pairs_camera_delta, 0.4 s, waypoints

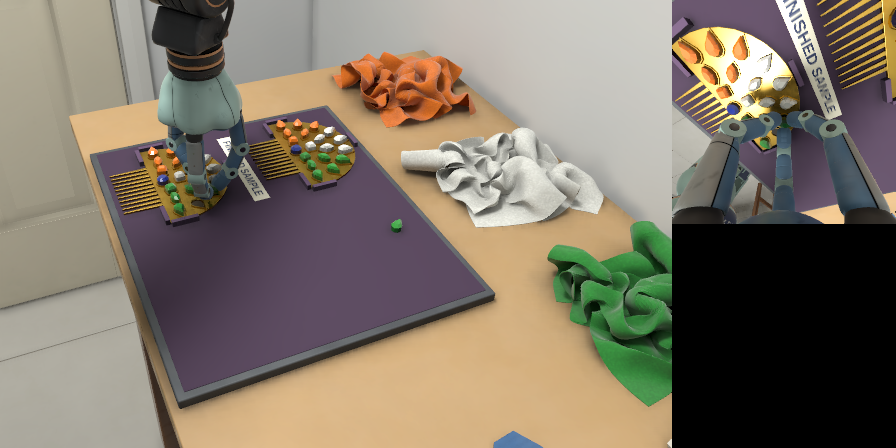R -155 -51 843, -4 77 64, 84 37 -40, 9, tips 0 -12 146, 11 6 147, -11 7 146. Base. Camera 1335, 3 -77 -63

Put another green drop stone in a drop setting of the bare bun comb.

position x=+0 y=+2 z=+1 grip=+4 thumb thumb_x=+0 thumb_y=-3 thumb_z=+0 index index_x=+2 index_y=+1 index_z=+0 middle middle_x=-3 middle_y=+1 middle_z=+0
